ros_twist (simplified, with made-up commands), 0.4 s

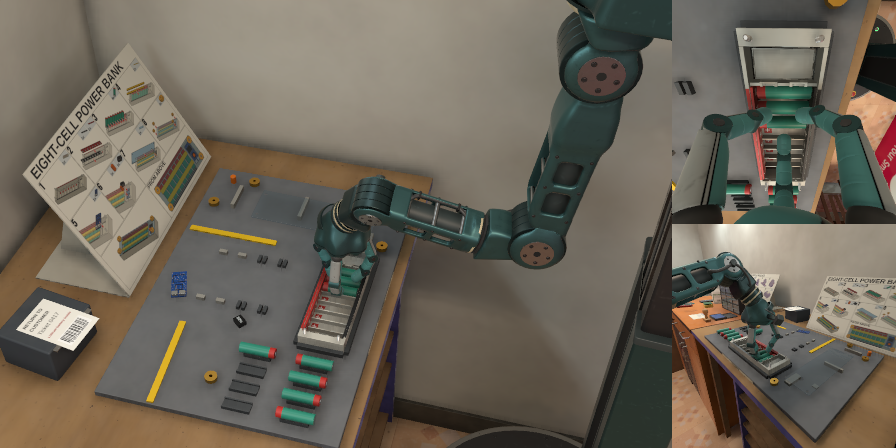R 432 24 48, 0 0 -100, -90 45 0, 33, tips 0 -25 152, 21 12 152, -22 12 152. Base. Camera 78 1124 1267, 23 -69 -68, -95 -31 0

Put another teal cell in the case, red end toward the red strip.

twist: {linear: {x: 0.024, y: 0.076, z: 0.064}, angular: {x: -0.01, y: 0.00, z: -0.42}}
gripper: {position: 0.025}
thumb: {thumb_x: 0.000, thumb_y: 0.025, thumb_z: -0.008}
index: {index_x: -0.027, index_y: -0.016, index_z: -0.010}
middle: {middle_x: 0.020, middle_y: -0.013, middle_z: -0.007}
cmd_vel: {linear: {x: 0.000, y: 0.000}, angular: {z: 0.000}}
